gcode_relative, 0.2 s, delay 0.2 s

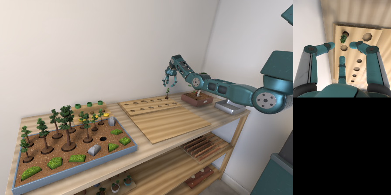R 753 171 157, 18 -2 -98, -98 10 -18, 46, tips 0 -31 152, 27 16 152, -27 16 152. Base. Camera -323 590 477, 90 -21 -37, -18 -98 10

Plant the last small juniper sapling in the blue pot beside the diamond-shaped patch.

G91 G1 X1.3 Y-1.0 Z-0.9 A0.1 B-0.3 C0.3 S46.7
